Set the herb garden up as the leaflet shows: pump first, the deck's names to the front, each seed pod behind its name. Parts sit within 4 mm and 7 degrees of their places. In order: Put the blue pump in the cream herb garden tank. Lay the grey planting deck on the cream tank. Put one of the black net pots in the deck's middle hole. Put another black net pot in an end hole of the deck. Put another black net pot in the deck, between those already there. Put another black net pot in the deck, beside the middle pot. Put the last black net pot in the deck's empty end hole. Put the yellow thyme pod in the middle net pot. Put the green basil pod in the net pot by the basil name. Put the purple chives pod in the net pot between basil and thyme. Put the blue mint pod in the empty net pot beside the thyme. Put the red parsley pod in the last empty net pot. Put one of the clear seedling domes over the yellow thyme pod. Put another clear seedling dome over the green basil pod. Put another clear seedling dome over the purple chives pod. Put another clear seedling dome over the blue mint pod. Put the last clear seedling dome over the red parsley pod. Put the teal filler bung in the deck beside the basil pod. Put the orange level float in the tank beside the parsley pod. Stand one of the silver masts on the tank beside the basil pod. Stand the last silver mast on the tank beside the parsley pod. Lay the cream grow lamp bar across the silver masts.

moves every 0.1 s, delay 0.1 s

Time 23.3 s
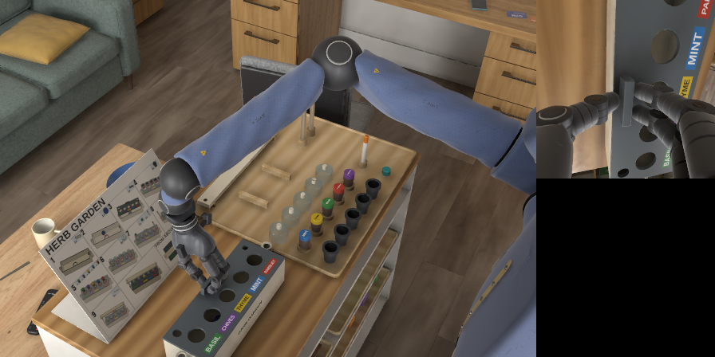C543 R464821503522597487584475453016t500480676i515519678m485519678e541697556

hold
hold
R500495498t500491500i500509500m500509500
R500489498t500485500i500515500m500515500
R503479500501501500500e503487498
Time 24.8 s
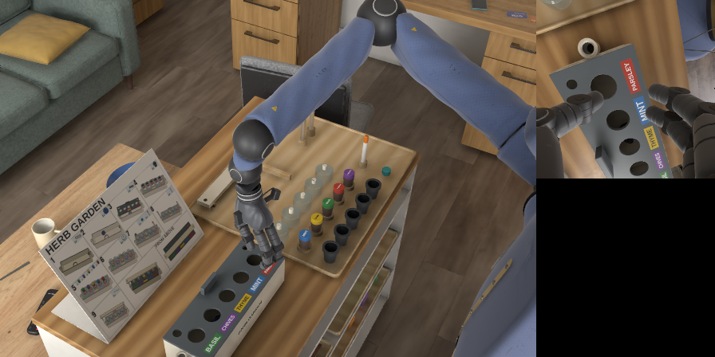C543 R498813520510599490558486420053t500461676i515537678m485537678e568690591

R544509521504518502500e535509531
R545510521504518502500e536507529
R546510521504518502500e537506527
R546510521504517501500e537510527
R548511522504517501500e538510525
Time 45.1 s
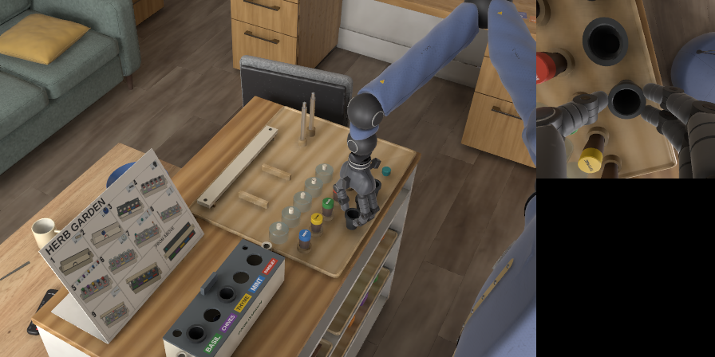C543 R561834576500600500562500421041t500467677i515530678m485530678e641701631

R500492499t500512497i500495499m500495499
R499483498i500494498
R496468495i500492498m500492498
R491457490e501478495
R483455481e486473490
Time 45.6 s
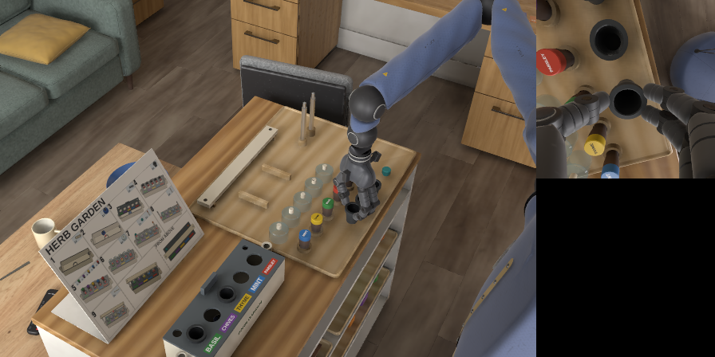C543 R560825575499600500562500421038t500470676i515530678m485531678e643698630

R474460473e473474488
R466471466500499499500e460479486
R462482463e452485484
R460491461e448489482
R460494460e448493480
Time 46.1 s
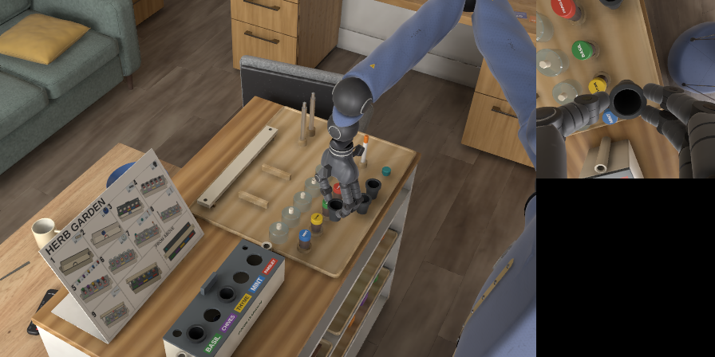C543 R546810561500600500562500422038t500470676i515530678m485530678e625685623

R459495459500499501500e449496479
R460495459e451496477
R460495459e452497475
R460495458e454497473
R459495459499499500500
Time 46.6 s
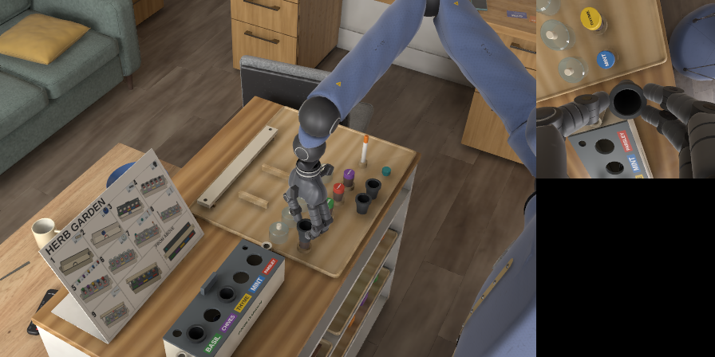C543 R525807540500600501563500422038t500470676i515530678m485530678e597681609

R459494459
R460495459500499501500e458501469
R460495459e460500467
R460495459e461502465
R460495459500499501500e463503464
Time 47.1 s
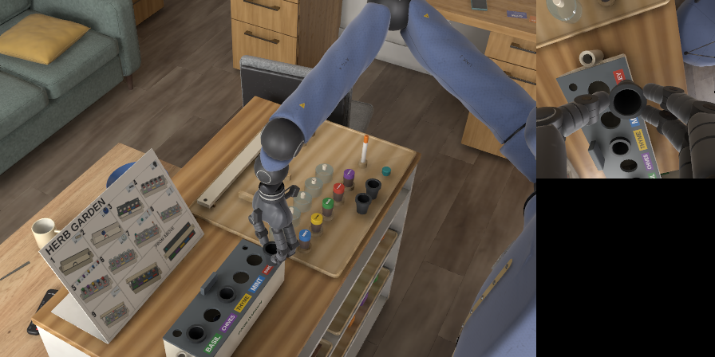C543 R501805516501600500564500423038t500470676i515530678m485530678e573680591

R459495459e465503463
R460495460e466504462
R460497459e466505459
R460499459e468507459
R462504461500499501500e469512460
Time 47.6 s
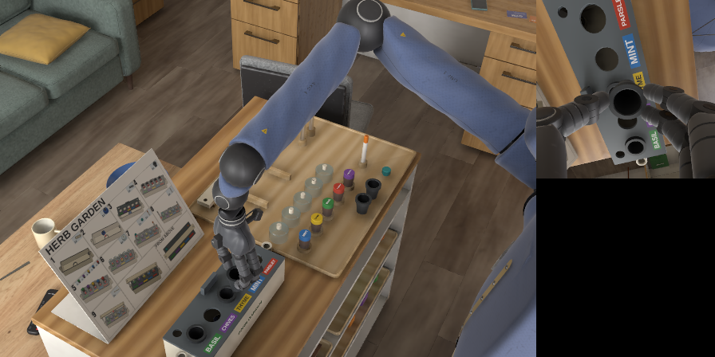C543 R480804495501600500565500424038t500470676i515530678m485530678e554680569

R467508466e473513464
R477511477e481513475
R489511488e490511489
R498507496
hold
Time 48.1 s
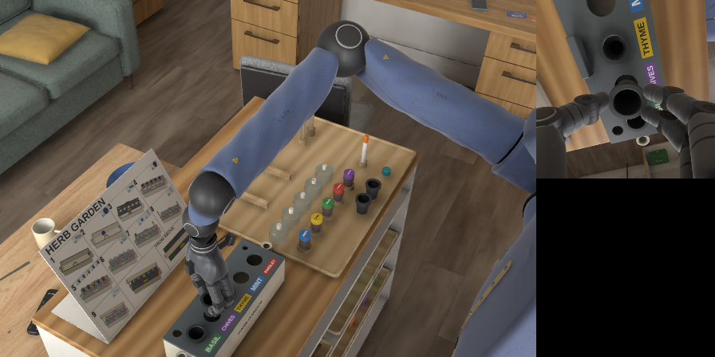C543 R467809482500600500565500424038t500470676i515530678m485530678e543685552

R501499500
hold
R500500499
R500506500
R500512500
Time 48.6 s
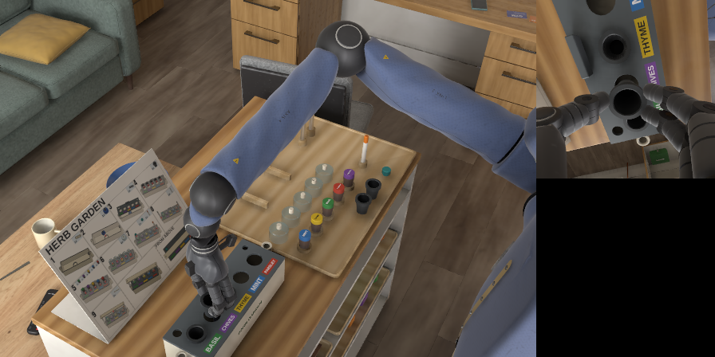C543 R468809482500600500565500424038t500470676i515530678m485530678e543686553

R501520499
R501524499t500507499i500494499m500494499
R501520499t500502500i500498500m500498500
R500512499t500499500i500501500m500501500
Rt500498500i500502500m500502500
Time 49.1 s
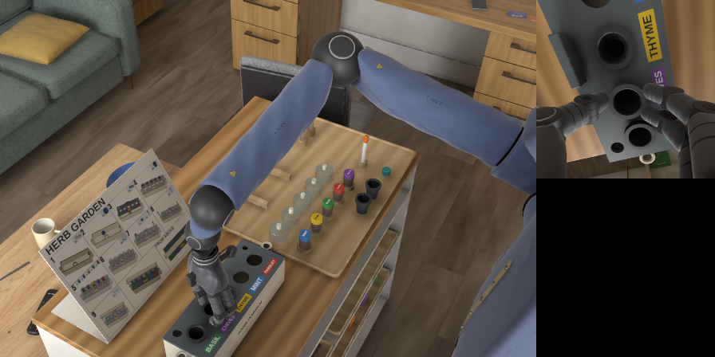C543 R467820482500600500565500424039t500469677i515530678m485531678e540692553

Rt500497500i500503500m500503500
Rt500496500i500504500m500504500
hold
Rt500497500
Rt500498500i500502500m500502500
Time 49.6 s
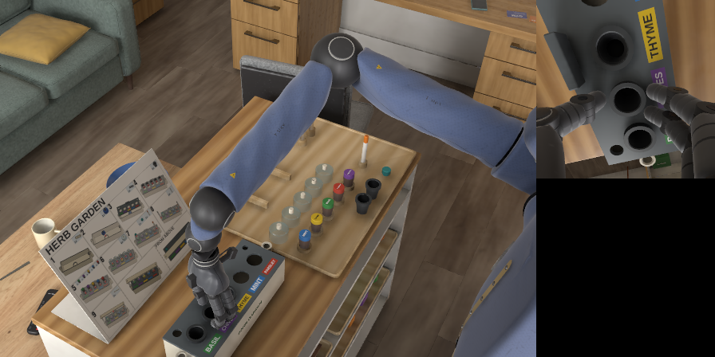C543 R468821482500600500565500424048t500464677i515535678m485535678e540693553

R501493498t500498500
R502485500
R509477508e510485509
R519474518e518480520
R530480529
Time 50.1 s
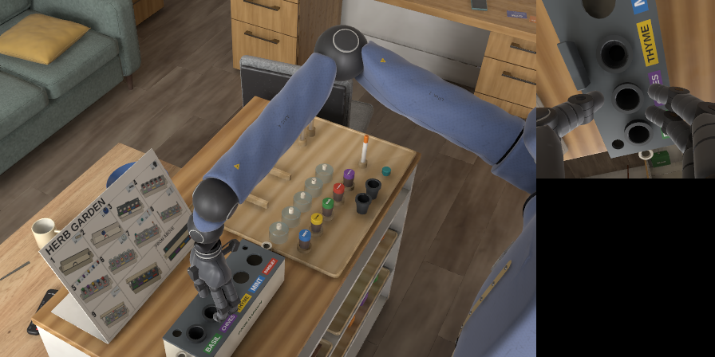C543 R470814485499600500565501424052t500462677i515537678m485537678e542690555

R537490536
R539499539500501499500
R539504540e530500541
R538506538e531500539
R539505538e533500538
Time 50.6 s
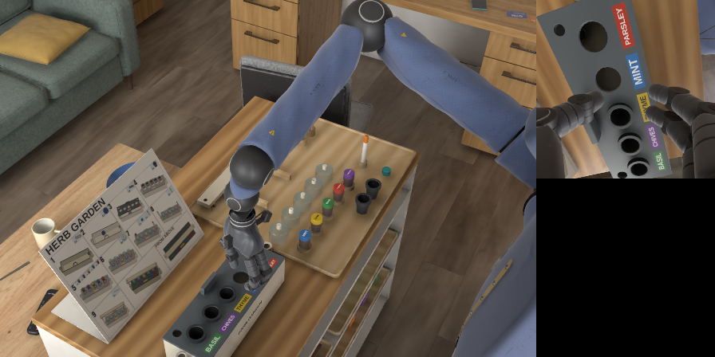C543 R487811503499600500565501424052t500462677i515537678m485537678e557685576

R540505538e535502538
R540505539500501499500e536503537
R538504538e537504535
R538504539e539504534
R539505538e541504532
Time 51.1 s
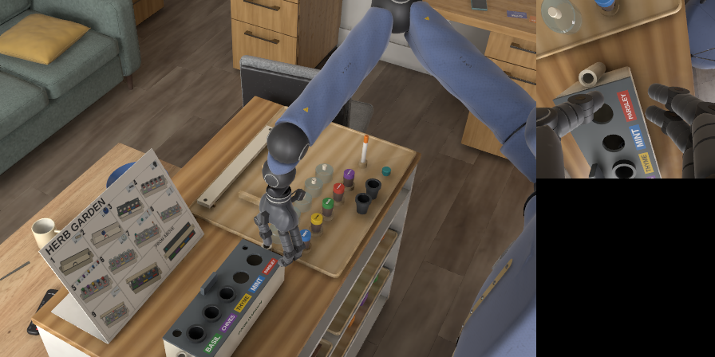C543 R509815527499600500564500423052t500462677i515537678m485537678e576685596

R538505538e542505531
R539505538500501499500e544507530
R539505538e546507528
R539505538e548506526
R539504538
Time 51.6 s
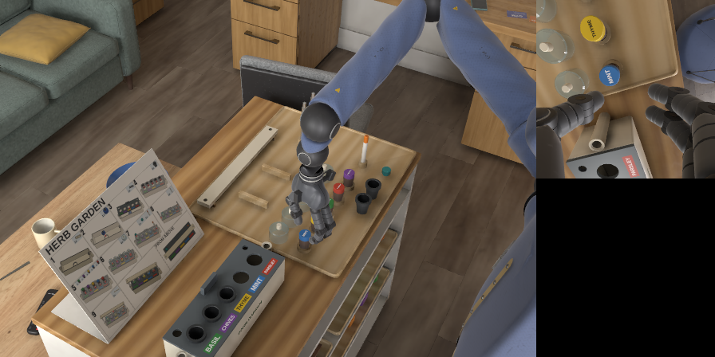C543 R529818548499600499563500423052t500462677i515537678m485537678e600687613

R539504538501501499500
R538505538
R538505538e553510519
R538505538e555510517
R538505537501501500500e555511514
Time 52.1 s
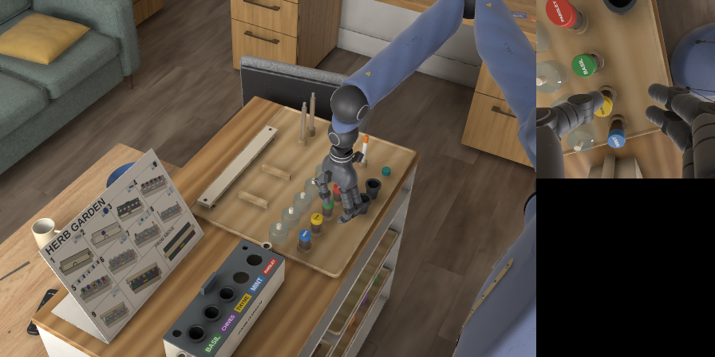C543 R549821570500600500563500422052t500462677i515537678m485537678e628691625

R538506537e556514512
R536507536e554516510
R532508532e548517508
R523508522e532513505
R514507512
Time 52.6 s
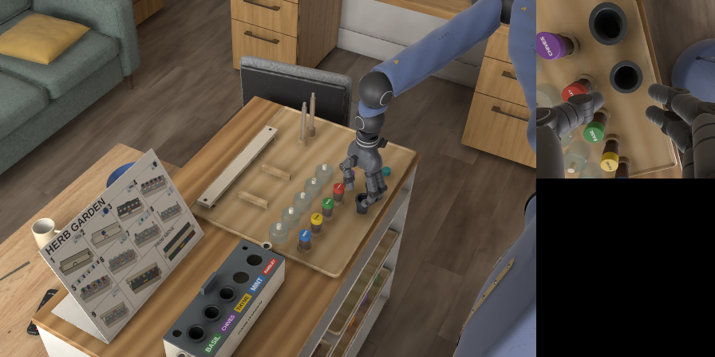C543 R568826589499600500562500421052t500462677i515537678m485537678e656698632

R505504504
hold
R500499499500500500500
hold
hold
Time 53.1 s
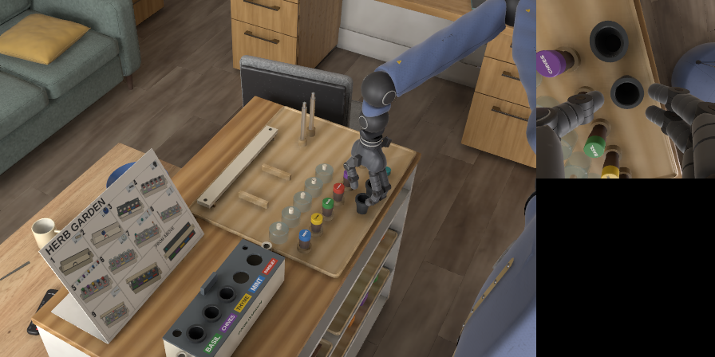C543 R570828592500600500562500421052t500462677i515537678m485537678e661701632

R500504499
R500511499t500505500i500495500m500496500
R500513499i500494500m500495500
R501511498t500505500m500495500e500512502
R501506498t500505500i500494500m500495500e502511502
